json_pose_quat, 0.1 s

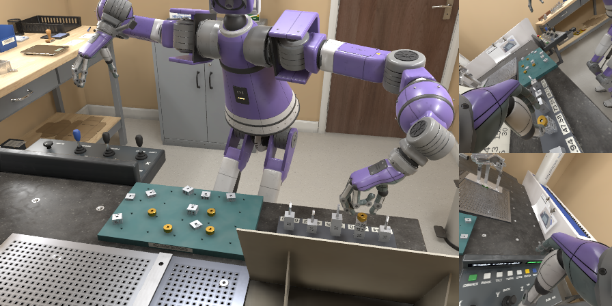R 350 -332 272, 0 0 -100, 95 -30 0, 96, tips 15 -12 123, 21 106 124, 4 106 125, -13 107 122. L 391 508 106, 0 -1 -100, -40 92 -1, 32, tips 15 -23 124, 24 -70 125, 6 -70 125, -10 -40 66. Camera 1225 640 695, -76 -44 -48, -50 87 -1
{"right": {"position": [0.350, -0.332, 0.272], "rotation": [0.001, 0.805, 0.593, 0.001], "gripper": 0.096, "thumb": [0.015, -0.012, 0.123], "index": [0.021, 0.106, 0.124], "middle": [0.004, 0.106, 0.125], "ring": [-0.013, 0.107, 0.122]}, "left": {"position": [0.391, 0.508, 0.106], "rotation": [0.001, -0.202, 0.979, -0.003], "gripper": 0.032, "thumb": [0.015, -0.023, 0.124], "index": [0.024, -0.070, 0.125], "middle": [0.006, -0.070, 0.125], "ring": [-0.010, -0.040, 0.066]}}

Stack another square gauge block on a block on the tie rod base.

{"left": {"position": [0.399, 0.490, 0.131], "rotation": [0.001, -0.204, 0.979, -0.003], "thumb": [0.015, -0.024, 0.124], "middle": [0.006, -0.071, 0.125]}}
